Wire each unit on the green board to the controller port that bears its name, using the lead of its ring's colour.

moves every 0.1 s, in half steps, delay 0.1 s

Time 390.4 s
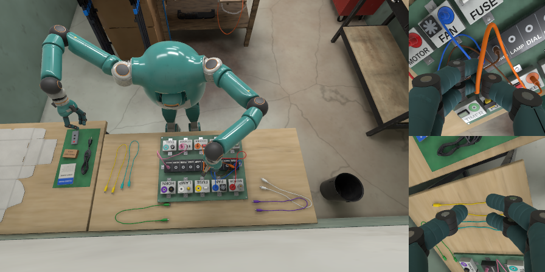C568 R333726358501594467529531591019t500481646i512518647m488518647e321672450 L504736306500600500417500556000t500502645i512497647m488498647e553689361

L500500500
L501490504497504499500
L499472509491512497500m500509496
L499454515481518494500
L498442520477522493500
L499436521475524494500
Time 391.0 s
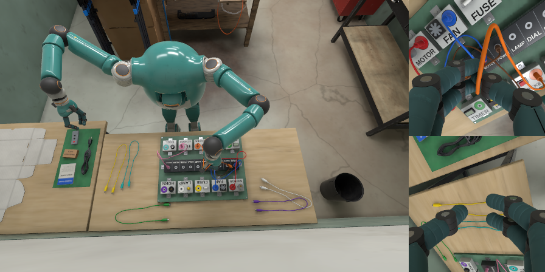C568 R333726357501594467528531591019t500481646i512518647m488518647e321672450 L504730307502600492422507562000t500502645i512497647m488498647e555686363

L501436523475526494500
L501436523477526493500
L501436523476526491500
L508438523475528489500
L521444525479530488500e529476543
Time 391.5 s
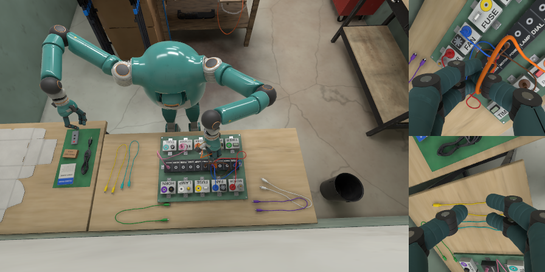C568 R333726358501594467529531591019t500481646i512518647m488518647e321672450 L504712313505594467441529575000t500502645i512497647m488498647e560679371

L538454525483532487500
L552468525489530485500
L560482522494528483500
L563494519499524484500
L564500517499522484500
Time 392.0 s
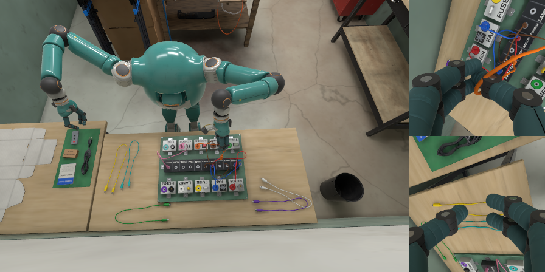C568 R333726358501594467528531591019t500481646i512518647m488518647e321672450 L515701319506588453469546583000t500502645i512497647m488498647e570676384

L564502517501520483500
L566504516503518484500
L568508514504518486500
L567516512505516490500
L564522508506512492500
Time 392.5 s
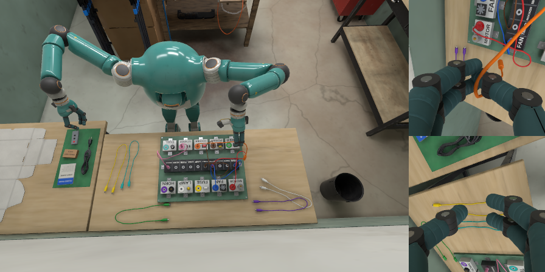C568 R333726358502594467529531591019t500481646i512518647m488518647e321672450 L533702324510588453493548587000t500503646i512497647m488498647e578678399

L559528506508510493500
L558532504509508495500
L558536504509508497500
L558536504509506497500
L558536502511506496500
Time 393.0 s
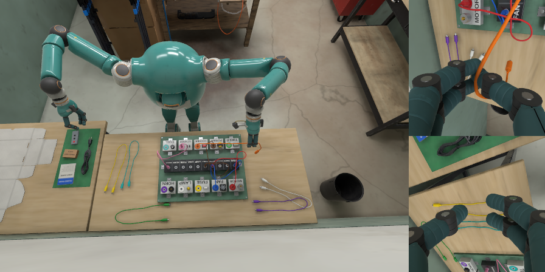C568 R333726358502594467529531591019t500481646i512518647m488518647e321672450 L550710326511590459504541591000t500503646i512497647m488498647e582679411

L558536502511506496500
L558538502509506497500
L556536503509506497500
L554534503509506497500
L549530501508504497500
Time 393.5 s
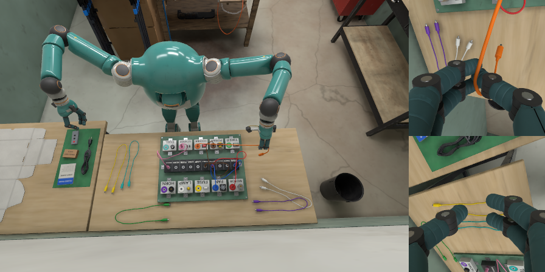C568 R333726358501594467529531591019t500481646i512518647m488518647e321672450 L565721328512594468511531594000t500503646i512497647m488498647e583680416

L536522501506504498500
L515510501
hold
hold
hold
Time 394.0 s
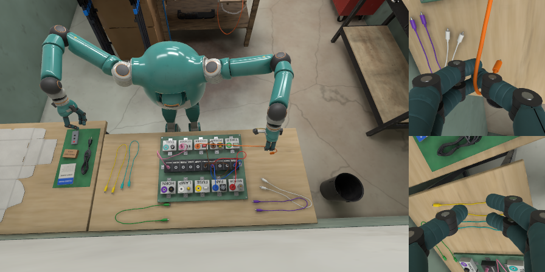C568 R333726358501594467529531591019t500481646i512518647m488518647e321672450 L573726328512595471514527595000t500503645i512497647m488498647e583681417

hold
hold
hold
hold
hold
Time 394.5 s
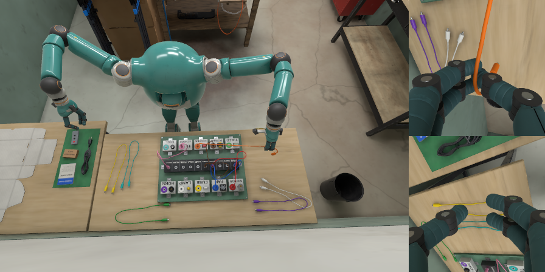C568 R333726358501594467529531591019t500481646i512518647m488518647e321672450 L573726328512595471514527595000t500503645i512497647m488498647e583681417

hold
hold
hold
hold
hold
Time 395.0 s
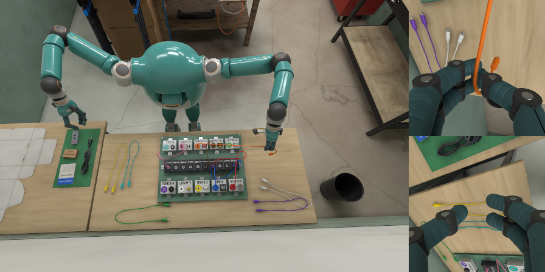C568 R333726358501594467528531591019t500481646i512518647m488518647e321672450 L573726328512595471514527595000t500503645i512497647m488498647e583681417

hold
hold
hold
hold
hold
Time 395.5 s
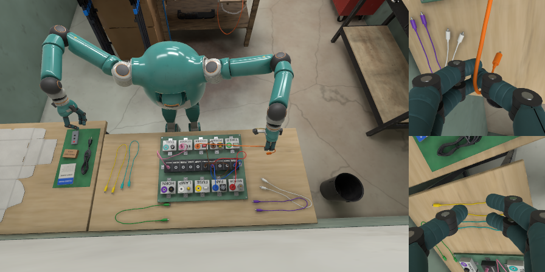C568 R333726358501594467528531591019t500481646i512518647m488518647e321672450 L573726328512595471514527595000t500503645i512497647m488498647e583681417

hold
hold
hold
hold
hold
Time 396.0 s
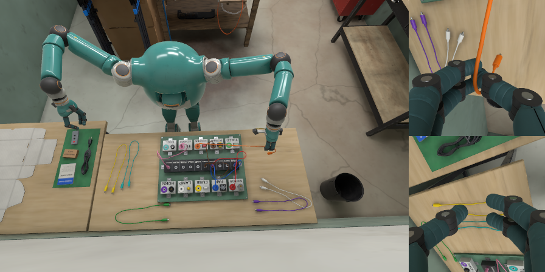C568 R333726358501594467529531591019t500481646i512518647m488518647e321672450 L573726328512595471514527595000t500503645i512497647m488498647e583681417

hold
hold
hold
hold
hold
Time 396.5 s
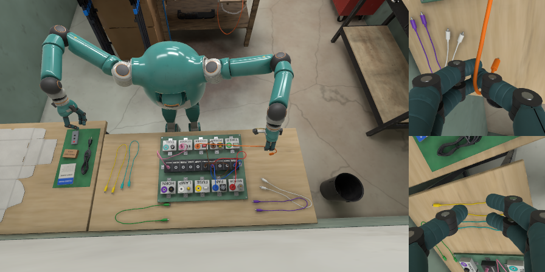C568 R333726358501594467529531591019t500481646i512518647m488518647e321672450 L573726328512595471514527595000t500503645i512497647m488498647e583681417

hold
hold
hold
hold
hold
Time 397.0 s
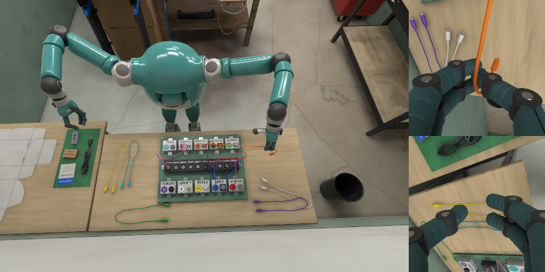C568 R333726358501594467529531591019t500481646i512518647m488518647e321672450 L573726328512595471514527595000t500503645i512497647m488498647e583681417

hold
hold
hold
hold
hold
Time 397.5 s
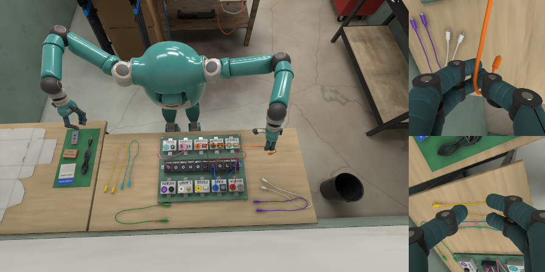C568 R333726358501594467529531591019t500481646i512518647m488518647e321672450 L573726328512595471514527595000t500503645i512497647m488498647e583681417

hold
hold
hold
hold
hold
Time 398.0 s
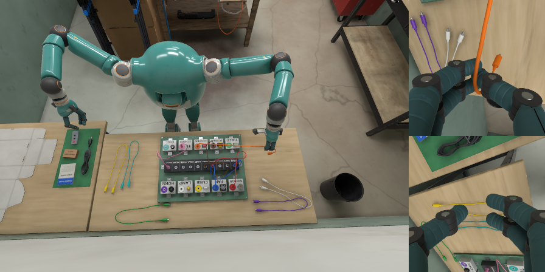C568 R333726358501594467529531591019t500481646i512518647m488518647e321672450 L573726328512595471514527595000t500503645i512497647m488498647e583681417

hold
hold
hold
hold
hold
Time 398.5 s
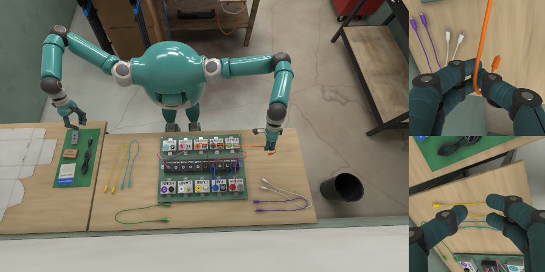C568 R333726358501594467529531591019t500481646i512518647m488518647e321672450 L573726328512595471514527595000t500503645i512497647m488498647e583681417

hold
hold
L510516499505500503500
L520534498509500503500
L526544496512500504500
